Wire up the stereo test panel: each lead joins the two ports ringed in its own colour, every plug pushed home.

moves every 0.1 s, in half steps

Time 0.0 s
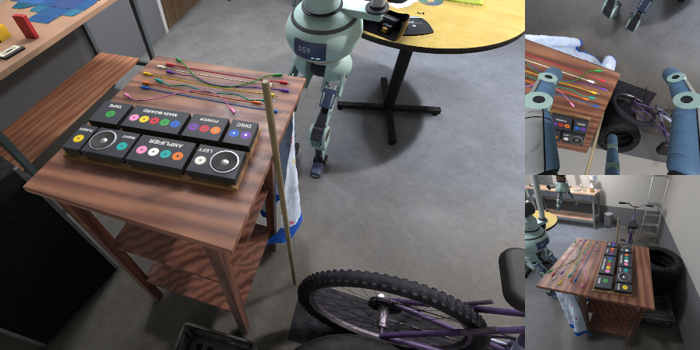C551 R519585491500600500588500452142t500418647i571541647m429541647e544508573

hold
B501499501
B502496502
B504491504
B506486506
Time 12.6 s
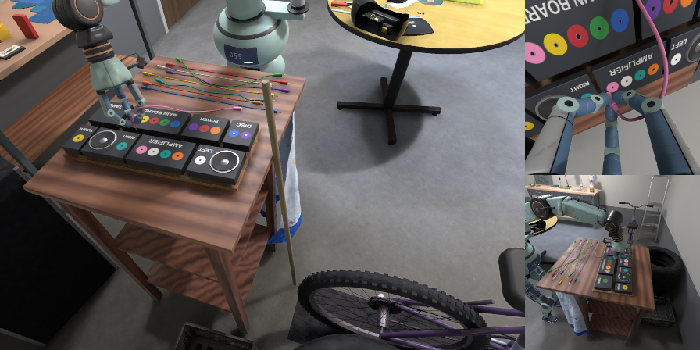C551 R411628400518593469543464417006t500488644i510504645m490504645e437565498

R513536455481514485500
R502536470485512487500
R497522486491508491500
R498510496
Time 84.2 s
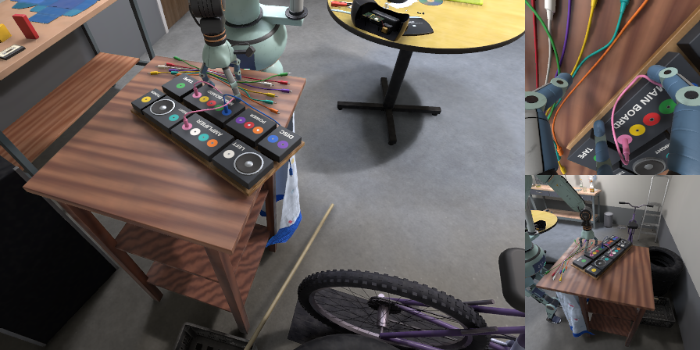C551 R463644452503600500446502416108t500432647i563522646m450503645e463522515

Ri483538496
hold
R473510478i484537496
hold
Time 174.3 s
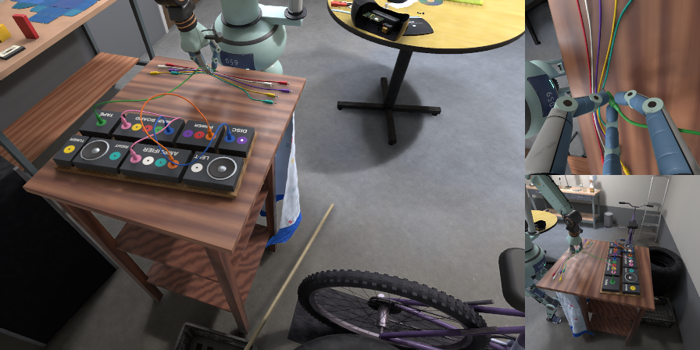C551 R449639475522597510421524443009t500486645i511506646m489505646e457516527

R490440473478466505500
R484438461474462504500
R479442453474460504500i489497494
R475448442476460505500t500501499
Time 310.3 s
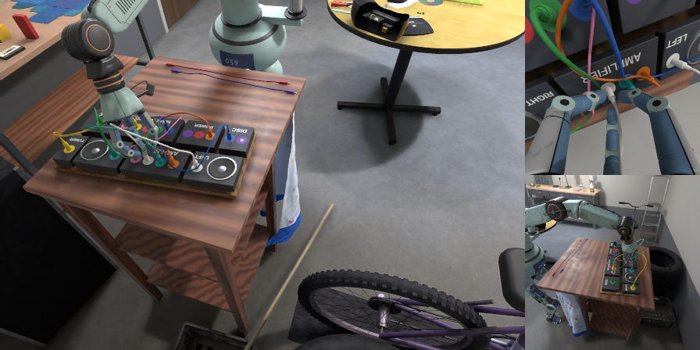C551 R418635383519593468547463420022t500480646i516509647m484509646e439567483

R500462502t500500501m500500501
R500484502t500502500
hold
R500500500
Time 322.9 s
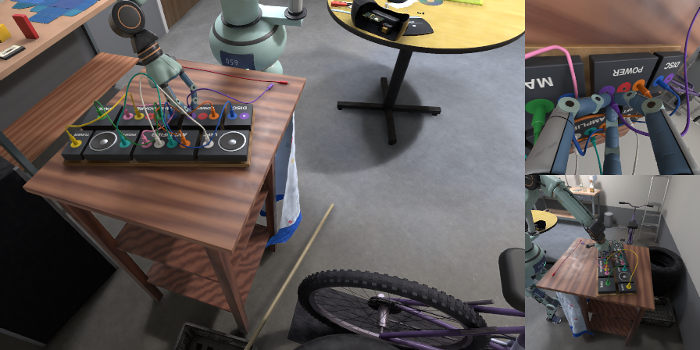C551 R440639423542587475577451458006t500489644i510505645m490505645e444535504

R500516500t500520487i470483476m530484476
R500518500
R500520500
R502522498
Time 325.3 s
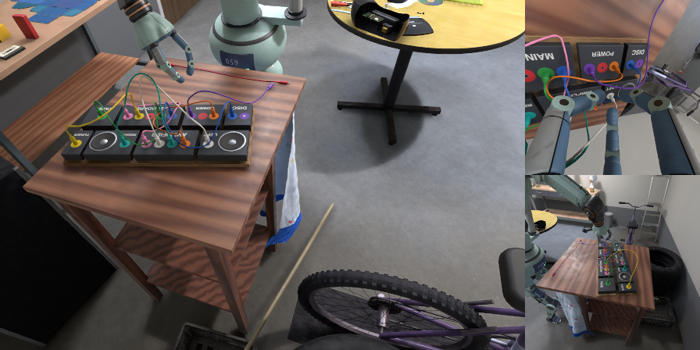C551 R441614426542588476577452458024t500480647i517510647m483510647e449526514

R512500507516528505500t500501500i499499500m501500500
R529506518524540507500
R548512531527550510500m499501501
R566518542529552510500
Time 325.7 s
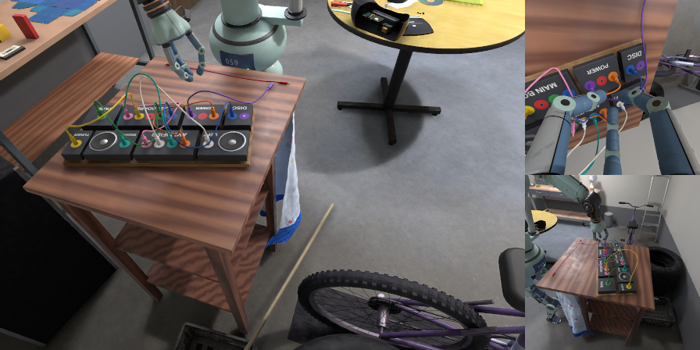C551 R447616430531593480562465430021t500482646i515509647m484509647e454522518

R577524549529552510500
R581530551528548508500
R583536553528546508500
R581538551526544508500
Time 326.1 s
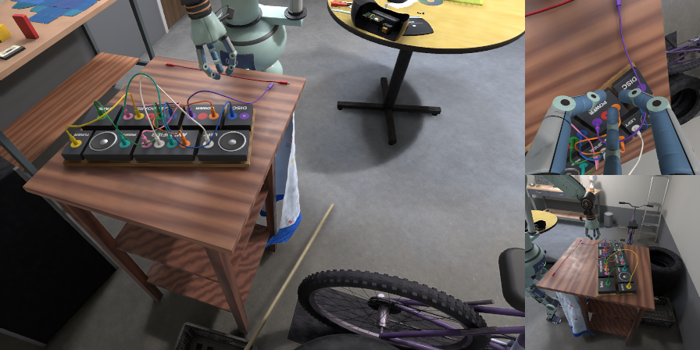C551 R464622441519598491533485407021t500481646i516509647m484510647e462518522

R581538553526544508500
R579540551526546506500
R577546549528548506500
R571548544528548508500
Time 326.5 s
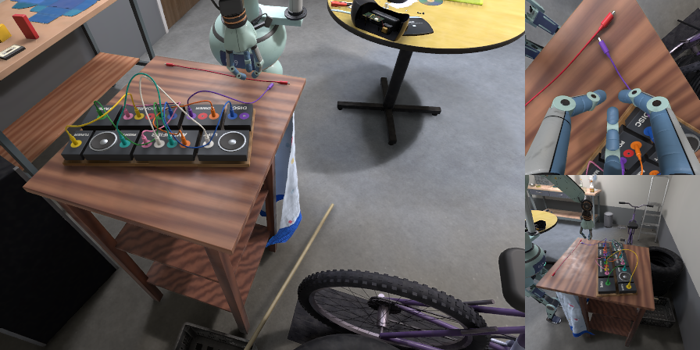C551 R484633454512599507495508400021t500481646i516509647m484510647e468519520

R564548540528548508500
R548544531526544506500
R533538520522540505500
R517530511518532505500
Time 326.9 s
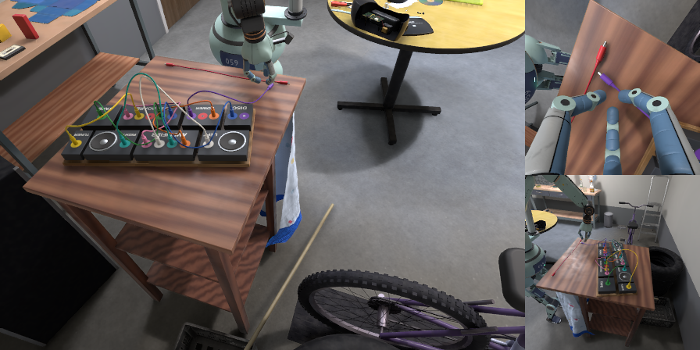C551 R494642461511597521463524410021t500481646i516509647m484509647e472524513

R508522504514524503500
R502512500508512500500
hold
hold
hold
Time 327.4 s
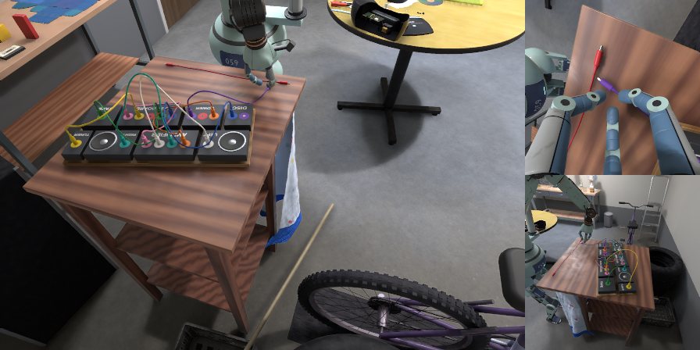C551 R494644461513596525456528415021t500481646i516509647m484510647e473526509

R507510510498504500500
R515518519498508500500
R513520515500508500500
R506520506500506500500
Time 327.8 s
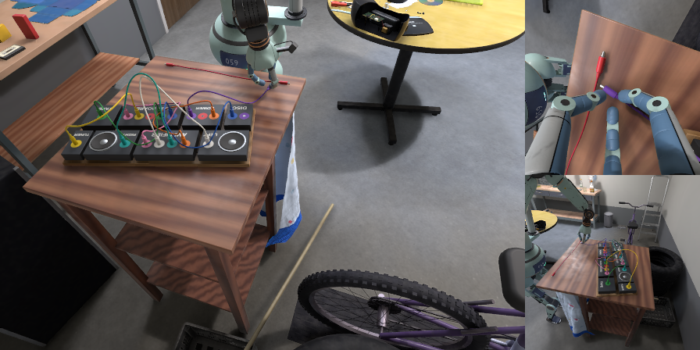C551 R496647464513596524452528417021t500481646i516509647m484510647e474526509

R500522502
R498520500
R502512502
R504504506
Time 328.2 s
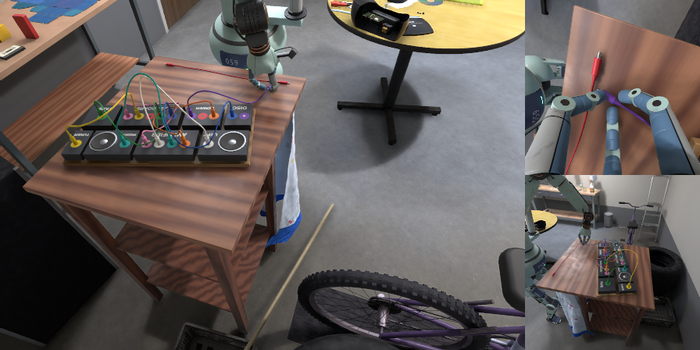C551 R496651464514596524451527417021t500481646i516509647m484509647e474528508

R504504508
R505504508i501500500m499500500
hold
Rt500499501
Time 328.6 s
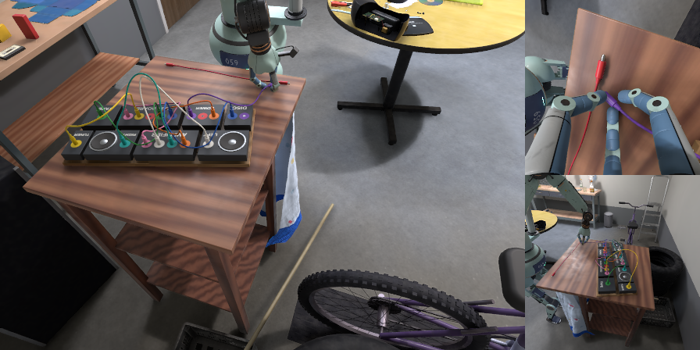C551 R497651465514596524451527417020t500482646i515509646m485509646e474527508

Rm498500500
Ri501501500
Ri497498500m503498500
R502504502i496498500
R502504504500498500500m504498500
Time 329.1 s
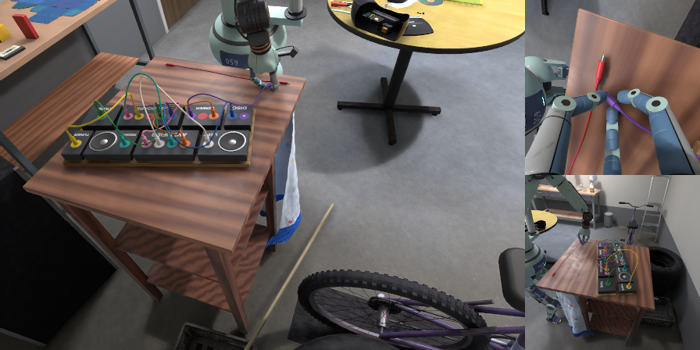C551 R497651465514596524451528417017t500483646i514508646m486508646e474527508

R502504504i496498500m504498500
Ri496498500m504498500
R502502502t500499500i501500500m500501500
R502502504t500503499i496498498m504498498
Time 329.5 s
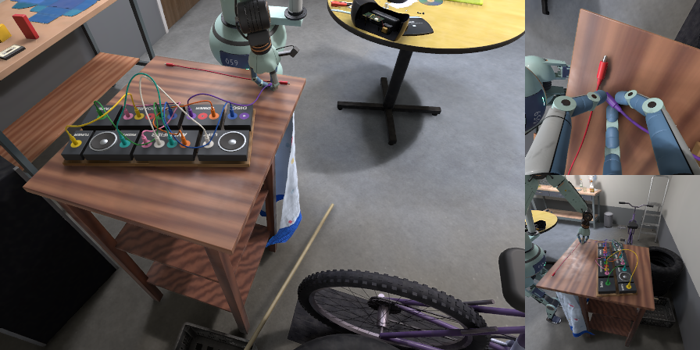C551 R498651466514596524452528417014t500482646i511507647m488507647e475527508

R502494504t500506498i493496496m507496496
R502482502
R500468500
R500460500i493497497m507497497
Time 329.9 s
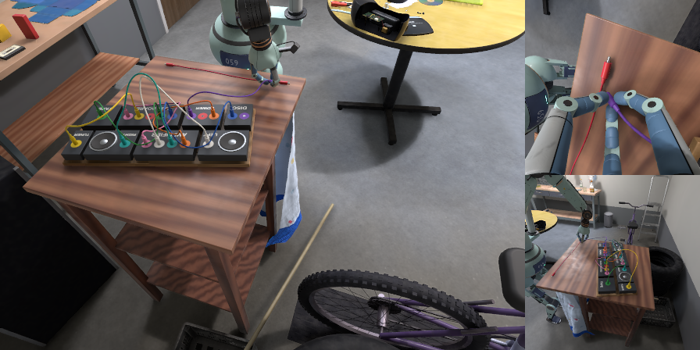C551 R498647466514596524452528417010t500486645i511505646m489505646e474525511

R500472500
R500490500
Ri493498497m507498497
Ri493498496
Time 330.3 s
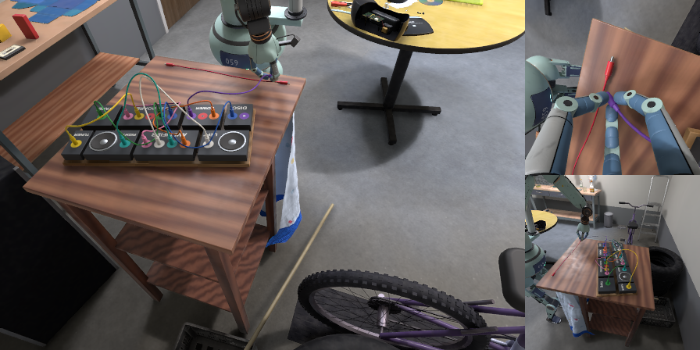C551 R498644466514596524452528417009t500486645i510505646m489505646e474524513

hold
hold
Ri493499497
hold
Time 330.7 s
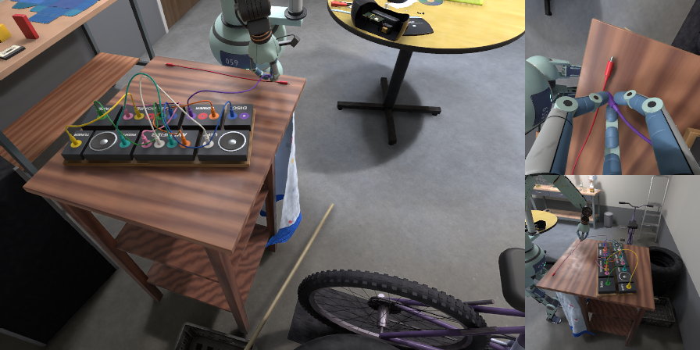C551 R498644466514596524452528417009t500486645i510505646m489505646e474524513

hold
R496474496494508508500t500504498i491498495m509497495
R493446486485518515500t500508496i485494491m515494491
R486436465479524521500t500511495i482492489m518492489
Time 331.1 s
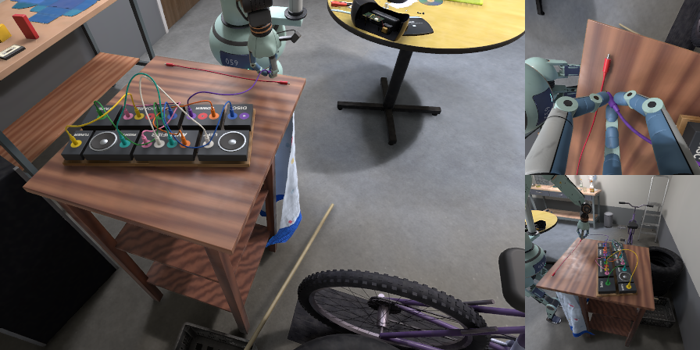C551 R497638464510598518445520419008t500487645i510505645m490505646e473520518

R475436442476528525500t500510495
R469448424478528525500i482493489
R465462414478526525500m518493488
R464478408478526525500
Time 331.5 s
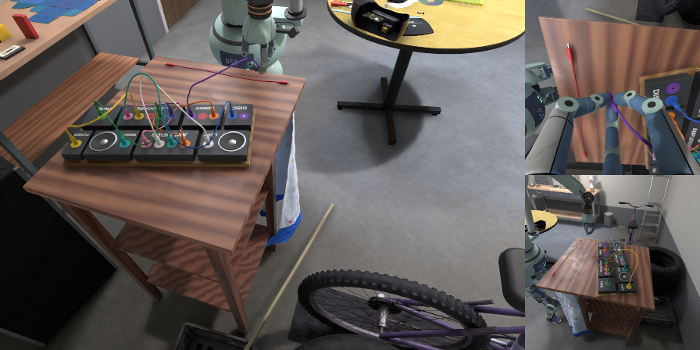C551 R490626448493600501428496431007t500488644i509505645m490505645e474519520

R462490405476526525500
R462506405476526525500
R465520412474528526500
R476532432476526525500
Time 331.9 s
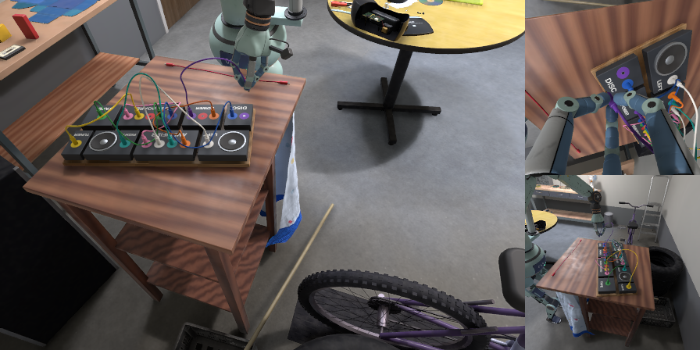C551 R481626428474596487418471450007t500488644i509505645m490505645e477526510

R487540453479522521500m518494489
R494540474483516517500
R499536490487512513500
R500522498494508508500t500508496i481494489
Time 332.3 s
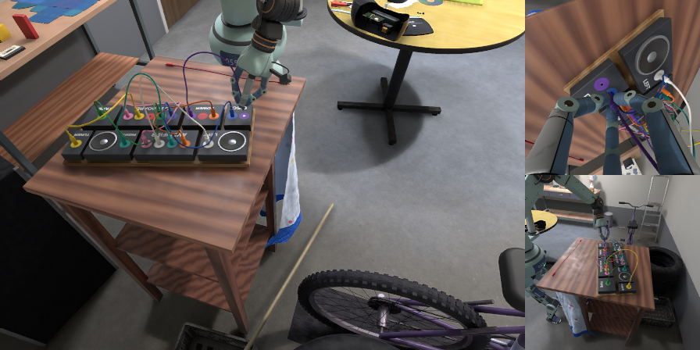C551 R479634421459589480417455466007t500488644i509505645m490505645e481532503

hold
hold
hold
hold
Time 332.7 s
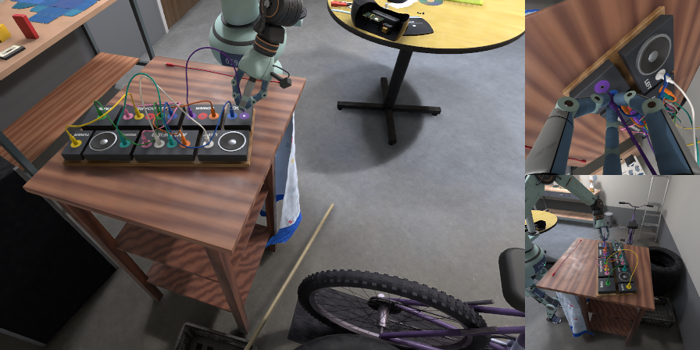C551 R479635421458589480417454468007t500488644i509505645m490505645e482533503

hold
Rm519494489
hold
hold
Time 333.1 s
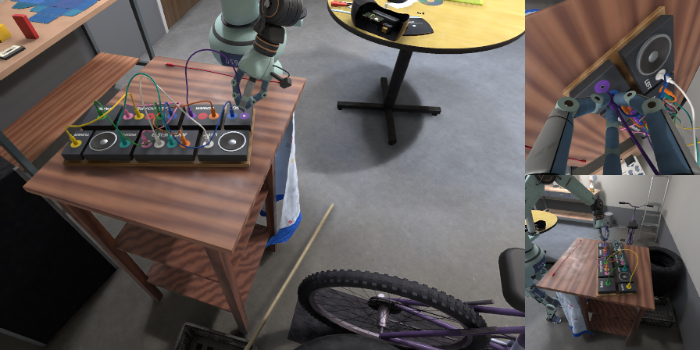C551 R479635421458589480417454468007t500488644i509505645m490505645e482532503

Ri480494488
hold
R502506500500500504500
R504512498499500510500
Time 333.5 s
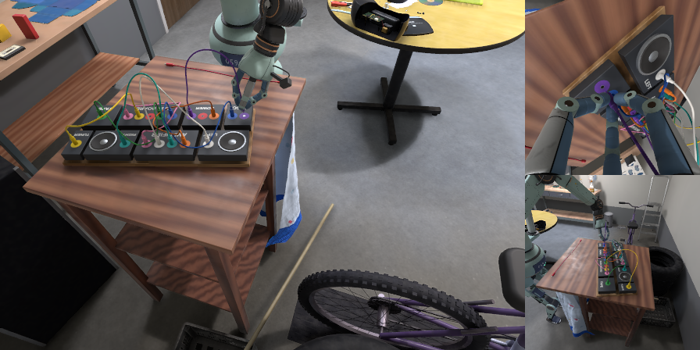C551 R479636421457588480418453468007t500488644i509505645m490505645e482533502

R504514498500500508500t500507496
R502512500
R500510502m520495488
R500508500
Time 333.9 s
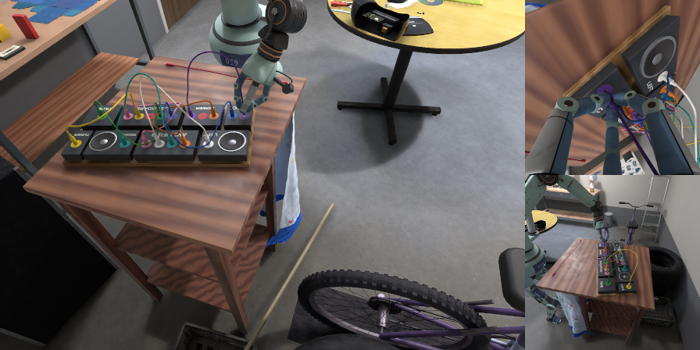C551 R479638421454587480420450468007t500488644i509505645m490505645e483535501

R500506500t500507497m520495489
Ri481495489m519495489
hold
Rt500506497
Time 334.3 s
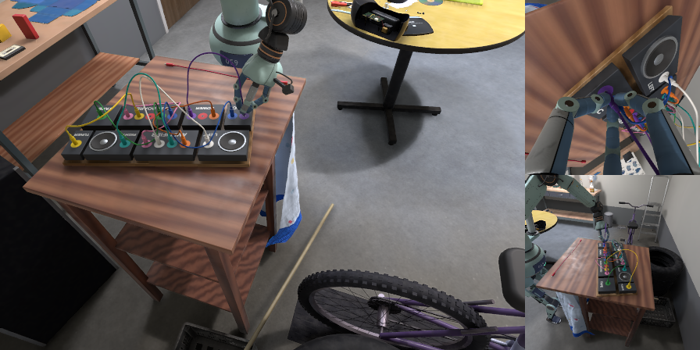C551 R479639421454587480420450468007t500488644i509506645m490506645e484535501

Rt500508496i478493486m522493486
R500506500t500515491i470487477m530487477
R500510500502502500500t500516490i469486475m531486475
R498514500m532486475
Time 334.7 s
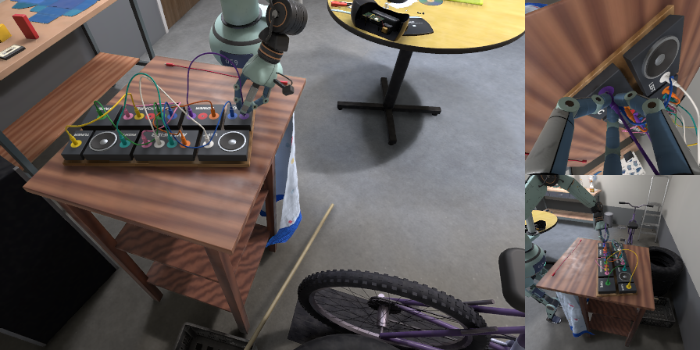C551 R479639421454587481419450468005t500490643i509506645m491506645e484535500

R498516498i468486474
R498518498t500514492m531486475
R498520500i470487476m530487476
R498520500
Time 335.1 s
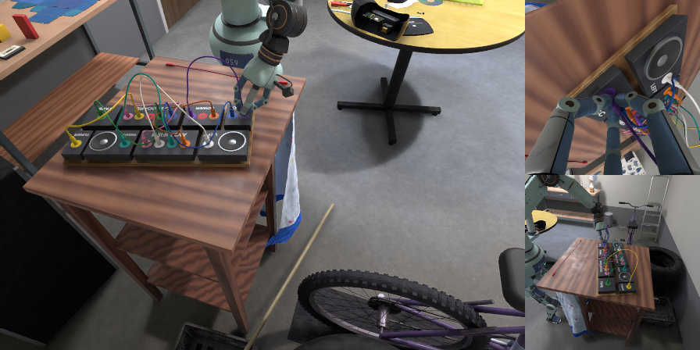C551 R479641421454587481420450468005t500491643i509507645m491507645e484536500

Rt500516490i473482477m528482477
hold
hold
hold
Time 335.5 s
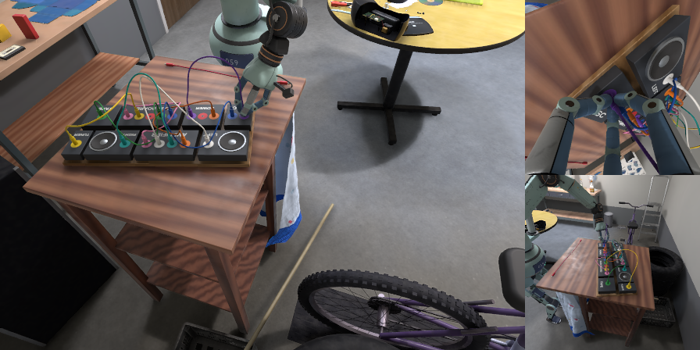C551 R479641421454587481420450468005t500491643i509506645m490506645e484536499

hold
hold
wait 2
R498506500t500510494i483490489m517490489
R500502500t500501499i498499499m502499499
